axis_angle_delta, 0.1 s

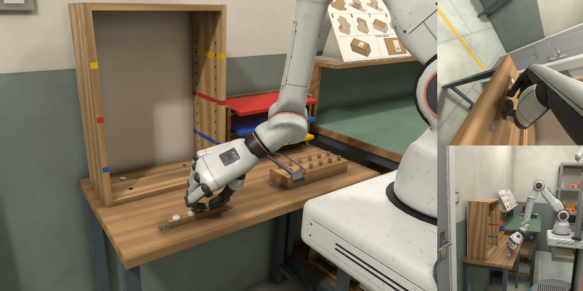R 513 175 24, 49 8 -87, 0 100 9, 0, tips 24 50 154, 26 81 157, 9 62 100, -14 58 89, -31 56 81. Base. Camera -181 561 480, 80 -49 -35, -52 -85 0

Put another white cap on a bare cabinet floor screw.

position: 0.1 0.0 0.9; rotation: -0.05 0.04 -1.00 0.5; thumb: 0.0 0.1 -0.1; index: 0.0 -0.2 -0.1; middle: 0.0 0.0 0.0; ring: 0.0 0.0 0.0; little: 0.1 0.0 0.1
